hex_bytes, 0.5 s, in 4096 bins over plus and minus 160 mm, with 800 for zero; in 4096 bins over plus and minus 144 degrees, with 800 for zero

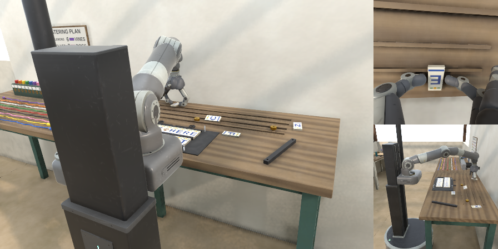R -94 512 1545, -3 99 10, -87 -7 48, 40, tips 0 -33 157, 30 125 157, 0 30 160, -30 124 157. Base. Camera 1382, -2 38 92, 100 6 0

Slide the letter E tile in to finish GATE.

800800800800800800CF080084080A8008008008007BF801800800800800800800
